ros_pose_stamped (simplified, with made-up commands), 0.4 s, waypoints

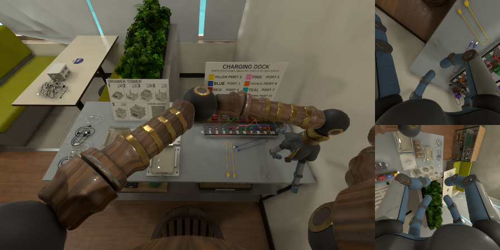R 623 -129 810, 1 71 -70, 71 49 50, 56, tips 0 -38 179, 37 1 179, 0 38 179, -38 0 179. L 387 -454 232, 0 0 -100, 12 99 0, 24, tips 0 22 163, 144 0 160, 0 -22 163, -146 0 158. Base. Head 0 54. Camera 110 -8 886, 59 0 -81, 0 -100 0
right_pose: {position: {x: 0.6228, y: -0.1286, z: 0.8100}, orientation: {x: -0.357, y: -0.851, z: -0.356, w: 0.145}}
right_gripper: {position: 0.0561}
right_thumb: {thumb_x: 0.0000, thumb_y: -0.0378, thumb_z: 0.1789}
right_index: {index_x: 0.0372, index_y: 0.0005, index_z: 0.1786}
right_middle: {middle_x: 0.0000, middle_y: 0.0379, middle_z: 0.1788}
right_ring: {ring_x: -0.0379, ring_y: 0.0002, ring_z: 0.1792}
left_pose: {position: {x: 0.3872, y: -0.4535, z: 0.2321}, orientation: {x: 0.062, y: 0.998, z: 0.001, w: 0.000}}
left_gripper: {position: 0.0238}
left_thumb: {thumb_x: 0.0000, thumb_y: 0.0217, thumb_z: 0.1628}
left_index: {index_x: 0.1436, index_y: -0.0001, index_z: 0.1597}
left_middle: {middle_x: 0.0001, middle_y: -0.0218, middle_z: 0.1626}
left_ring: {ring_x: -0.1458, ring_y: -0.0001, ring_z: 0.1575}
base: {forward: 0.0000, left: 0.0000, turn_left: 0.000}
head: {pan: -0.002, tilt: 0.942}

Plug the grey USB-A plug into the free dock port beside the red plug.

right_pose: {position: {x: 0.6237, y: -0.1266, z: 0.8095}, orientation: {x: -0.357, y: -0.852, z: -0.355, w: 0.145}}
right_gripper: {position: 0.0562}
right_index: {index_x: 0.0373, index_y: 0.0005, index_z: 0.1785}
right_middle: {middle_x: -0.0002, middle_y: 0.0372, middle_z: 0.1790}
right_ring: {ring_x: -0.0384, ring_y: 0.0002, ring_z: 0.1792}
left_pose: {position: {x: 0.3871, y: -0.4525, z: 0.2146}, orientation: {x: 0.062, y: 0.998, z: 0.000, w: 0.000}}
left_gripper: {position: 0.0241}
left_thumb: {thumb_x: 0.0000, thumb_y: 0.0220, thumb_z: 0.1623}
left_index: {index_x: 0.1467, index_y: -0.0001, index_z: 0.1568}
left_middle: {middle_x: 0.0001, middle_y: -0.0215, middle_z: 0.1621}
left_ring: {ring_x: -0.1459, ring_y: -0.0001, ring_z: 0.1575}
base: {forward: 0.0001, left: 0.0001, turn_left: 0.001}
head: {pan: -0.001, tilt: 0.943}
